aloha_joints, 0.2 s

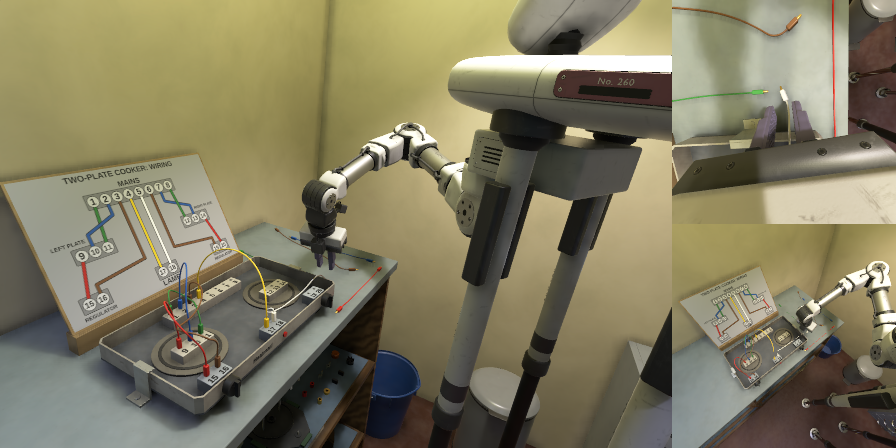R joints 18 105 -101 130 90 -92 -16, 547 197 75, 21 -29 -93, -80 -60 1, 23. Torso joints 672. Base. Camera -227 710 539, 77 -53 -35, -54 -84 9
[0.309, 1.841, -1.760, 2.265, 1.564, -1.611, -0.284, 0.21, 0.672, 0.000, 0.000, 0.000]

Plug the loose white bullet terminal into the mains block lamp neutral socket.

[0.311, 1.822, -1.815, 2.269, 1.508, -1.582, -0.284, 0.21, 0.672, 0.000, 0.000, 0.000]
